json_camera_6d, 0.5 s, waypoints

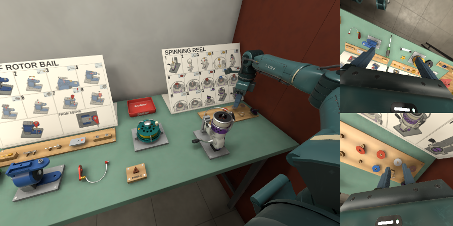R 324 -50 696, 0 79 61, 55 -51 66, 32. L -489 43 89, 0 79 62, -88 30 -38, 110. Base. Head -29 38. Camera 444, 0 -79 -62
{"right": {"position": [0.324, -0.050, 0.696], "rotation": [-0.835, -0.338, 0.435, 0.551, -0.509, 0.661], "gripper": 0.032}, "left": {"position": [-0.489, 0.043, 0.089], "rotation": [0.483, 0.542, -0.688, -0.876, 0.299, -0.379], "gripper": 0.110}, "base": [0.000, 0.000, 0.000], "head": [-0.504, 0.667]}

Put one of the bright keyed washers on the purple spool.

{"right": {"position": [0.326, -0.050, 0.700], "rotation": [-0.831, -0.345, 0.436, 0.556, -0.512, 0.654], "gripper": 0.032}, "left": {"position": [-0.489, 0.044, 0.089], "rotation": [0.483, 0.542, -0.688, -0.876, 0.299, -0.379], "gripper": 0.110}, "base": [0.000, 0.000, 0.000], "head": [-0.503, 0.667]}
